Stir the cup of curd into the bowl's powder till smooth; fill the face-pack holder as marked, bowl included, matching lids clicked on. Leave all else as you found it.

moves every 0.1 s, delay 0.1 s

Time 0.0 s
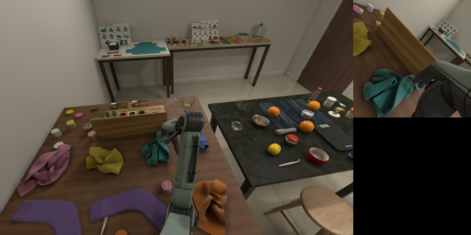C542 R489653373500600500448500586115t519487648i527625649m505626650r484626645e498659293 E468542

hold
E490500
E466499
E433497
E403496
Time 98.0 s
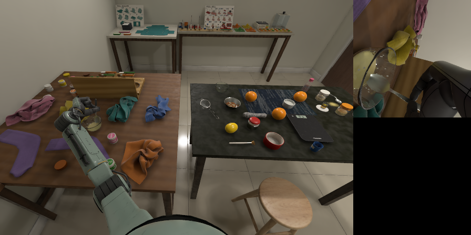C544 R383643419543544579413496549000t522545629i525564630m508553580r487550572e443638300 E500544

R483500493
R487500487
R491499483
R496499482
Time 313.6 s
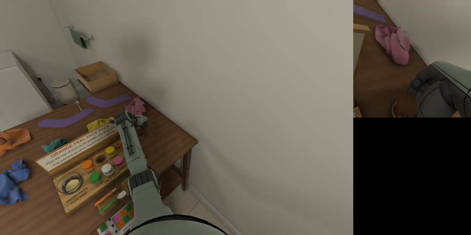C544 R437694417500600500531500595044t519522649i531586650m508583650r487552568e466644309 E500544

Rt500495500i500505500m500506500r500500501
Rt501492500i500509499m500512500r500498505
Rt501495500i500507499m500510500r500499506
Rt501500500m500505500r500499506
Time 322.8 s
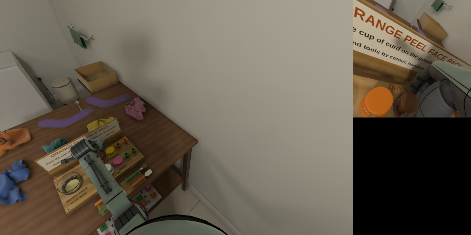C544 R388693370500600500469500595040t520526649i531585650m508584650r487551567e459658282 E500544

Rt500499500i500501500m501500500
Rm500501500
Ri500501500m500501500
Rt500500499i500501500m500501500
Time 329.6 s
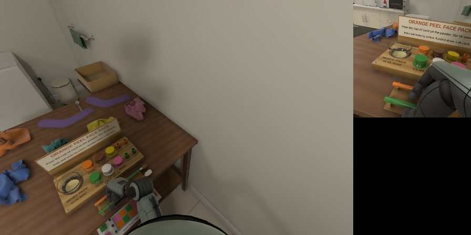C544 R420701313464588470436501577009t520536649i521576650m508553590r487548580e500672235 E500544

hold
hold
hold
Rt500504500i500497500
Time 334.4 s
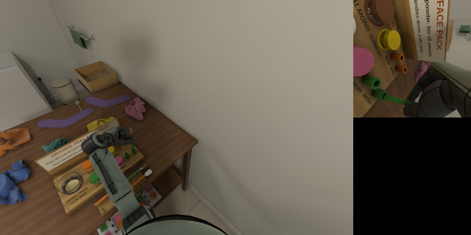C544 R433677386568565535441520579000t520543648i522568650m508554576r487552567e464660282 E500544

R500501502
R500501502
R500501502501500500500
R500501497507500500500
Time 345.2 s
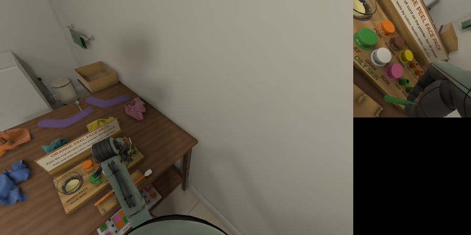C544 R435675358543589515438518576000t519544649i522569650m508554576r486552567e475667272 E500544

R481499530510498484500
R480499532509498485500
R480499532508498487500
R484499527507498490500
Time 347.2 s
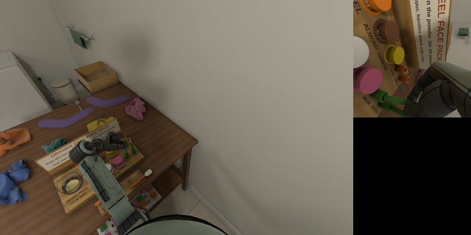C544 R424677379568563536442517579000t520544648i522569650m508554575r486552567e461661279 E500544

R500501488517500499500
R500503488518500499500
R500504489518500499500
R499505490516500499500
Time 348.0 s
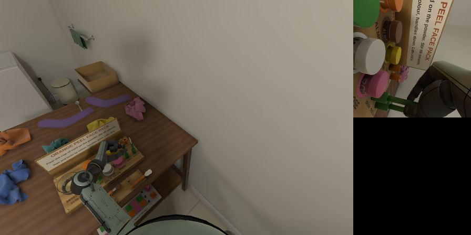C544 R424678372569544558441488580000t520544648i522569650m508554575r486552567e471668264 E500544

R500507500
R500513500
R500514500t503512497i501488496
R501513500
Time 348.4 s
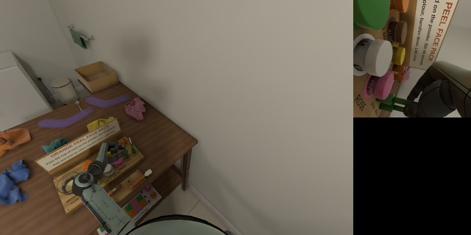C544 R424682372569544557441488580000t520544648i522569650m508554575r486552567e471668263 E500544

hold
R500502500
hold
hold
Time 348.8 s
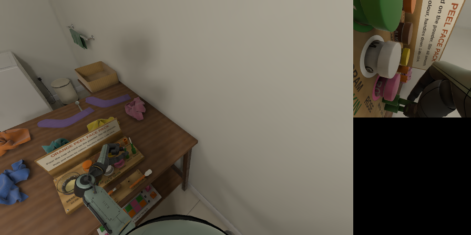C544 R424685372569544557441488580000t520544649i522569650m508554575r486552567e471668263 E500544

R500500500t503509497i501492497
Rt501503499i500497499
Rt500499500i500501500
hold
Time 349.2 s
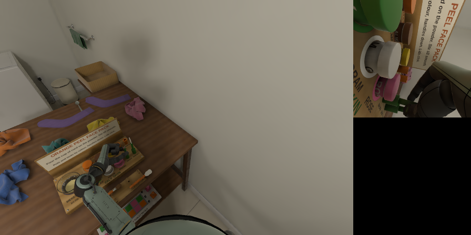C544 R424685372569544557441488580000t520543649i521570650m508554575r486552567e471668263 E500544

Ri500501500
Rt500499500i500501500
Rt500497500i499503500
Rt500492500i499507500m500499503r500499503
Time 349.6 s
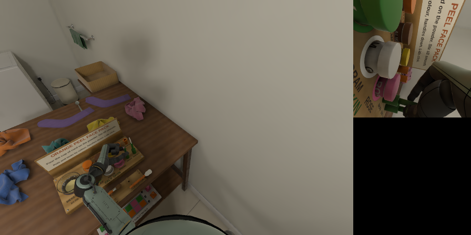C544 R424685372569544557441488580002t519541649i521571650m508554575r486552567e471668263 E500544

Ri499507500m500499505r501497507
Ri499504500m500497507r501497508
Rt500499500i500501500m500500508r501498508
Rr500500505
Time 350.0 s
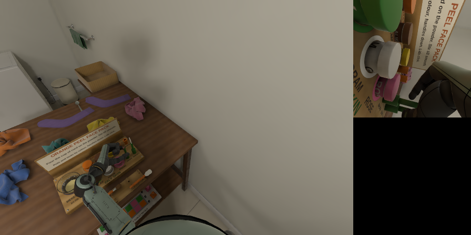C544 R424685372569544557441488580011t519534649i520578650m508551582r487549575e471668263 E500544

Rm500500504r500500504
Rm500500503
Rm500500503
hold
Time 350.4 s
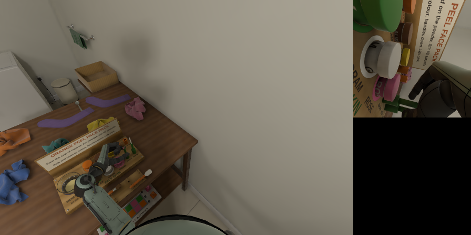C544 R424685372569544557441488580011t519534649i521578650m508552587r487548580e471668263 E500544

Rm500501502
hold
R498497498t500502500i500498500
R492491494
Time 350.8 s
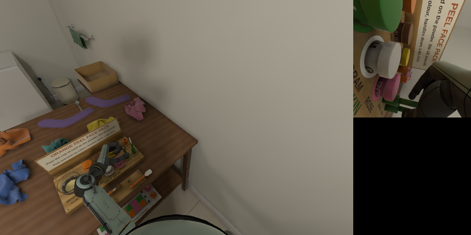C544 R424685372569544557441488580012t519535649i521578650m508553589r487548580e471668263 E500544

R487485490
R485481486500500501500
R490483484498500502500
R502490483496500504500
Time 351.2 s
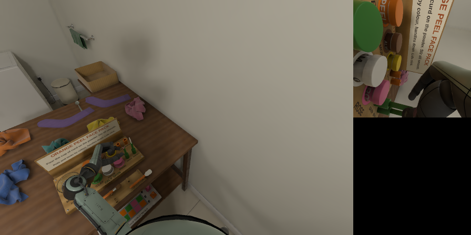C544 R419678367568545557441488580009t520536649i521576650m508553590r487548580e469668263 E500544

R514497481493500507500
R524501477490500509500
R528502475489500511500
R527502476488499512500
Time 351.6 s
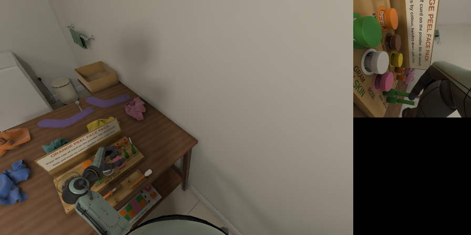C544 R425677357562560552442490581009t520536649i521576650m508553590r487548580e475670258 E500544

R526502478488499513500
R525503480488500513500
R524503482488500512500
R522503485488499512500
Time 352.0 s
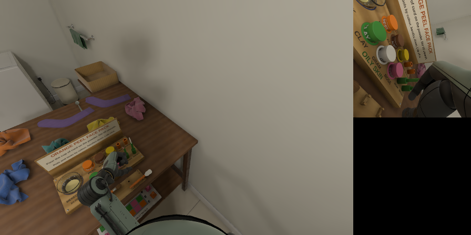C544 R436679347547579540442493581009t520536649i521576650m508553590r487548580e486672252 E500544

R520503487488499513500
R519504488488499513500
R518504489488499513500
R517504490488499513500
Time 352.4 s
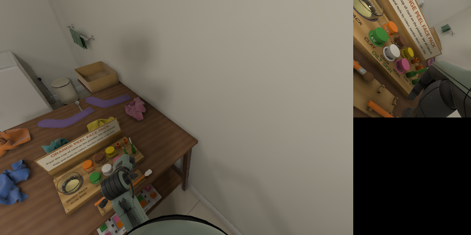C544 R444681340528593525441496581009t520536649i521576650m508553590r487548580e493673247 E500544

R516504492488499512500
R515504494488499513500
R514505496488499513500
R513504498488499513500
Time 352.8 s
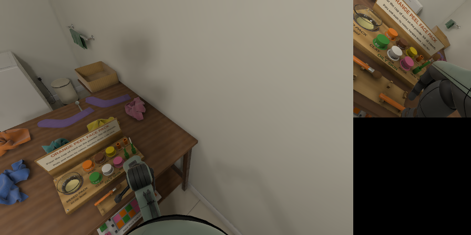C544 R450684336508599508440499580009t520536649i521576650m508553590r487548580e496673244 E500544

R512504500488499513500
R511505502489499513500
R510505504489499513500
R509506506489499513500
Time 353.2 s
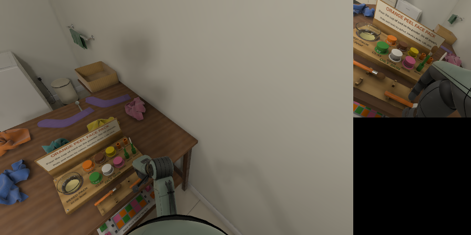C544 R454686336487599490438500579009t520536649i521576650m508553590r487548580e495673246 E500544

R508506508489499513500
R506505510490499512500
R504504509492499510500
R502503508494500508500
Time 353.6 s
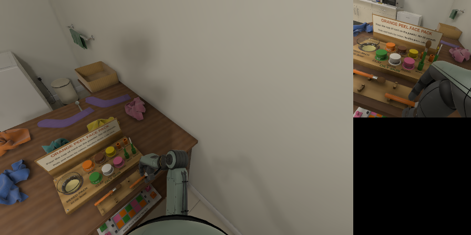C544 R457688338469592475437500578009t520536649i521576650m508553590r487548580e495672253 E500544

R502502505496500505500
hold
R500500500
hold
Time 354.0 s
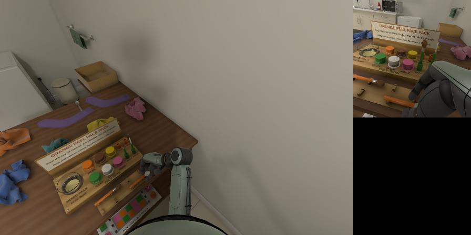C544 R457688340463588470437500577009t520536649i521576650m508553590r487548580e496672257 E500544

R500500500
R496503501
R489509502
R483516502
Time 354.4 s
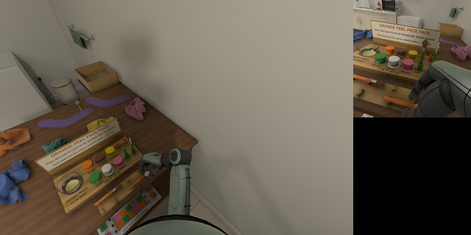C544 R456689340463588470437500577009t520536649i521576650m508553590r487548580e496672257 E500544

R480522502
R483524502
R492520502501501500500
R498513501
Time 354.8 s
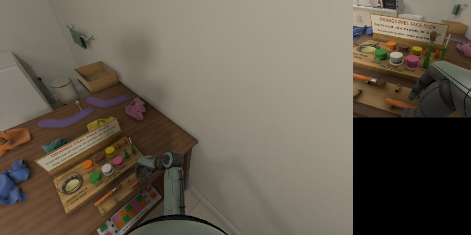C544 R448699341464588470437501577009t520536649i521576650m508553590r487548580e495672255 E500544

R500506500
hold
hold
Rt500504500i500497500
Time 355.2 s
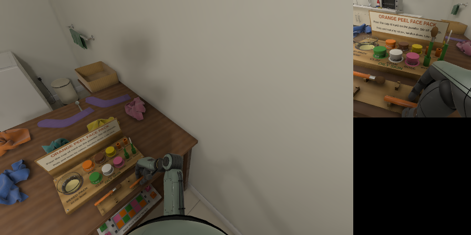C544 R448701342463588471437500578009t520536649i521576650m508553590r487548580e495672254 E500544

Rt500506500i501495500
Rt500506500i501495500
Rt500506500i501494500
Ri500495500
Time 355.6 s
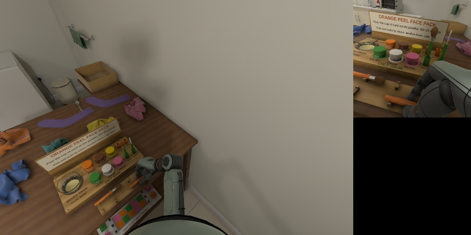C544 R448701342463588471437500578001t520542649i522572650m508553590r487548580e495672254 E500544

Rt500502499i500499499
Rt501507498i501495498m500500499r500500499
Rt501512496i502490496m500499496r500500496
Rt501514495i502487496
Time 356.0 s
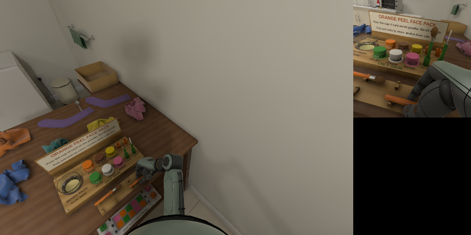C544 R448701342463588471437500578000t520543649i522570650m508553589r487548579e495672254 E500544

Rm500500496r500500496
R500495500m500500496r500500497
R500485500i502487496m500500496r500500497
R499474502m500500496r500500497
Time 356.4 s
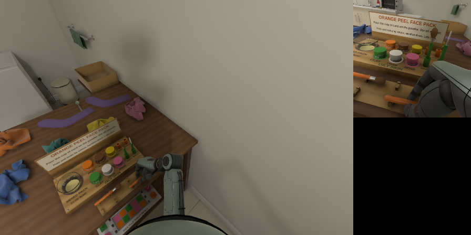C544 R448699341463588471437500578000t519545648i522570650m508552584r487549574e495672254 E500544

R498464504m500500496r500501497
R495456509501500499500
R492453516502500498500m500500496r500501497
R490451520502499497500
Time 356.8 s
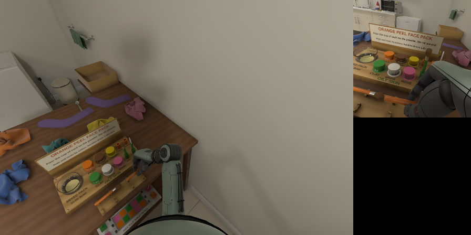C544 R446682345464589472437499578000t519544648i522570650m508552579r487549571e494672261 E500544

R489451522502499497500
R487453524504500496500m500502498r499501498
R486454525505500495500
R485456527506499494500
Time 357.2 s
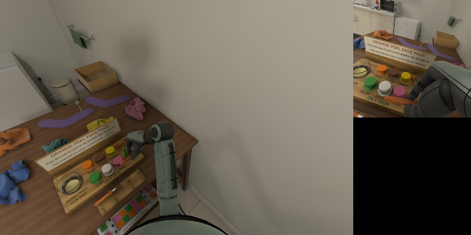C544 R441661355470593477437499578000t519544648i522570650m508554576r486550568e491666280 E500544

R483461532508499492500
R481469534511499490500
R481481533513499489500
R481491532514499488500
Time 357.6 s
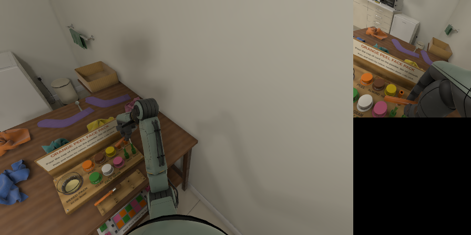C544 R434646370483598490435497576000t519544648i522570650m508555575r486551567e482656299 E500544

R482497531514499487500
R483501531515499487500
R483502531515499487500
R482501531515499487500
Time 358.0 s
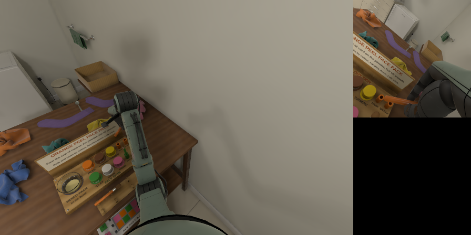C544 R427644385503599510433495574000t519544648i522570650m508555575r486551567e473650304 E500544

R483502531515499487500
R484505530515499487500
R485511527514499487500t503512496r500501500
R488521521514499488500
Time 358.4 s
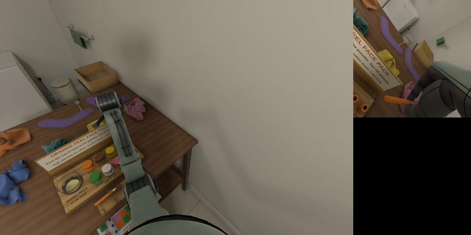C544 R420645400522593530431493572000t519544648i522570650m508555575r486551567e464646305 E500544

R493535512513499489500
R498546502512499490500
R502550494509499492500
R504545491506499495500
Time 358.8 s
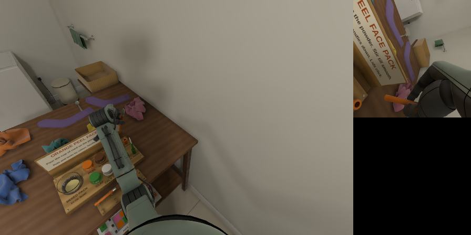C544 R418660404536581545429493570000t520544648i522569650m508555575r486552567e462651297 E500544

R505533492504499497500
R504520494
hold
hold
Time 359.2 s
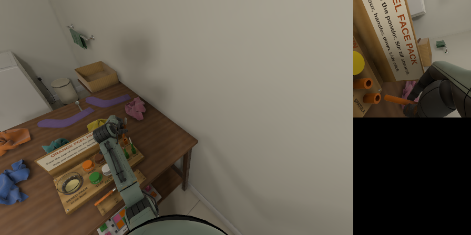C544 R420672402539578549428492569000t520544648i522569650m508555575r486552567e466658288 E500544

R500500500
hold
R501502499501500500500
R501505498503500501500
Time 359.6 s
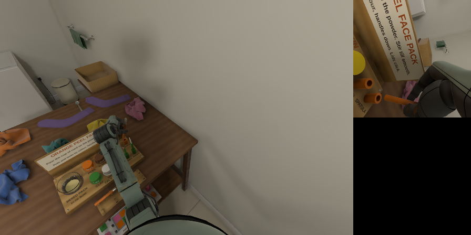C544 R420672402539578549428492569000t520544648i522569650m508555575r486552567e466658288 E500544

R501508497503501501500
R501510498
R500509500
R501506501
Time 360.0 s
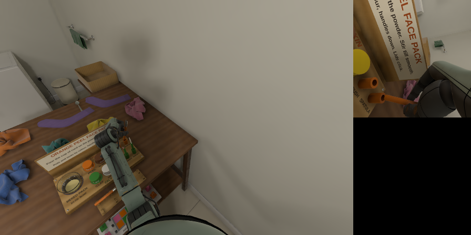C544 R420676401539577551429489570000t520544648i522569650m508555575r486552567e467660285 E500544

R501503501
R502501501
R502501501
R502501502
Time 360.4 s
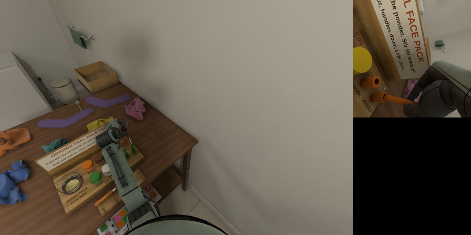C544 R421677401539576551429489570000t520544648i522569650m508555575r486552567e468660285 E500544

R500501500503500498500
R496501496508500493500
R493502492511500490500
R492503491513500489500
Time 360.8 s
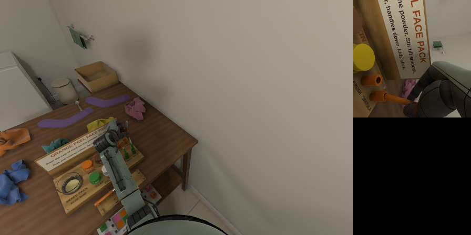C544 R420678401544569557428489569000t520544648i522569650m508555575r486552567e468661283 E500544

R492504491513500488500t501512496i502487495
R493505491513500488500
R494504493511500491500
R497503496505499495500
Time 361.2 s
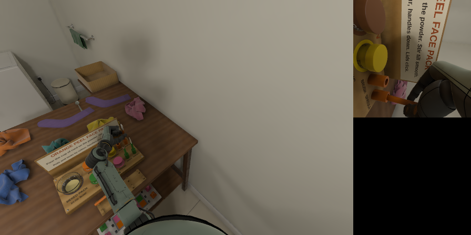C544 R417678397554549569426488566000t520544648i522569650m508555575r486552567e467663277 E500544

hold
R500499501500500500500
hold
R500500500
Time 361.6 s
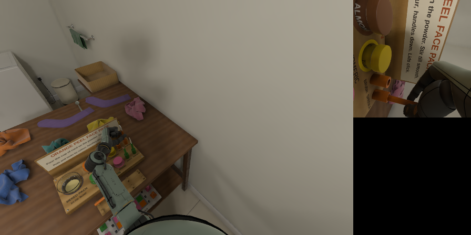C544 R417679397555545570426488566000t520544648i522569650m508555575r486552567e467664275 E500544

R500503500
R500509500
R500513500
R500514500
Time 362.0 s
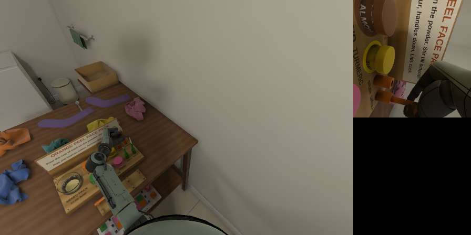C544 R417681397555545570426489566000t520544648i522569650m508555575r486552567e467664275 E500544

R500511500
hold
R501501499
hold
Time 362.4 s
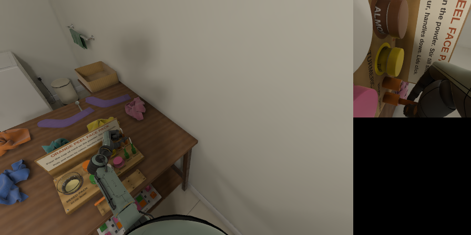C544 R417685397555545570426489566000t520544648i522569650m508555575r486552567e467664275 E500544

R500500500
Rt501507498i501493498
Rt500501500i500499500
Rt500499500i500501500
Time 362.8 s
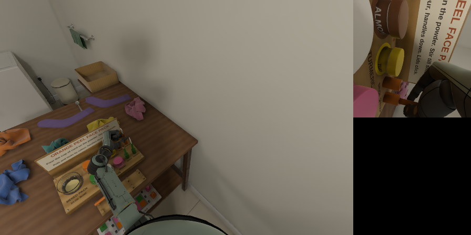C544 R417685397555545570426489566000t520544648i522569650m508555575r486552567e467664275 E500544

hold
Rt500499500i500501500
Ri500501500
Rt500496500i499504500
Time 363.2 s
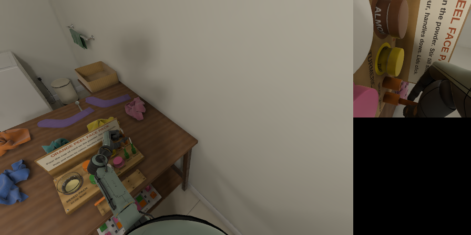C544 R417685397555545570426489566002t519542649i522571650m508555575r486552567e467664275 E500544

Rt500493500i499507500m500499506r500498505
Ri499506500m500497508r500499506
Ri499503500m500496508r501499506
Rm500500506r501499507
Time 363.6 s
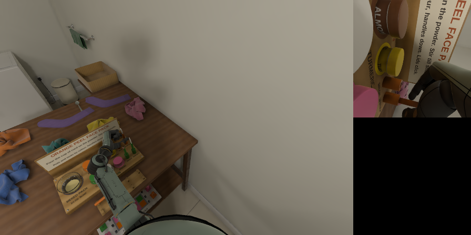C544 R417685397555545570426489566010t519535649i521578650m508552582r486550572e467664275 E500544

Rm499501505
Rm499502504r500499505
Rm500500503
Rm500500502
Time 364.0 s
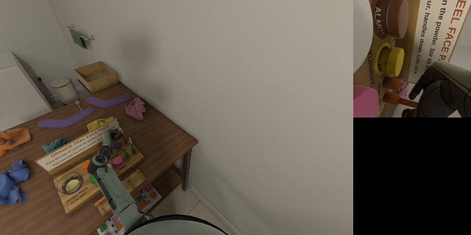C544 R417685397555545570426489566011t519535649i520578650m508552588r487549579e467664275 E500544

hold
hold
R495493495t500501500i500499500
R490486488t500503499i500497499
